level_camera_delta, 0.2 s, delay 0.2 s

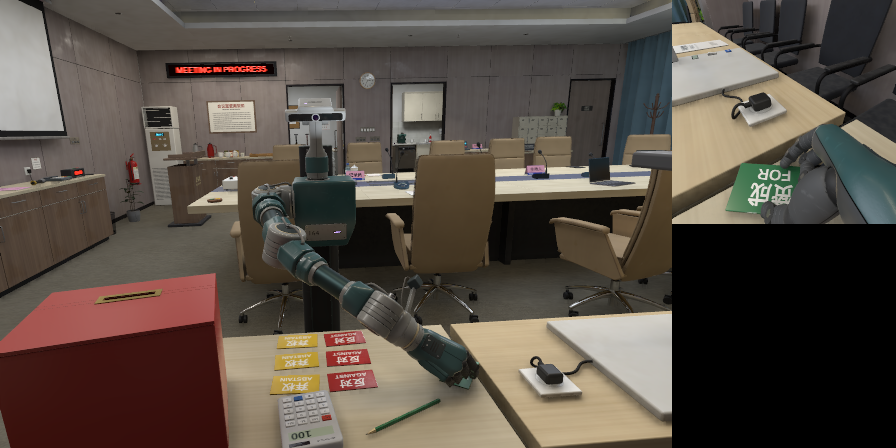R 247 493 718, 44 79 43, 72 -2 -70, 29, tips 17 16 125, 16 74 125, 6 45 64, -10 43 56, -22 41 52. Camera 511, -1 23 97, 100 3 0

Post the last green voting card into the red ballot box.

R486437498493497499485t500521496i502480495m500500500r500500500l500500500
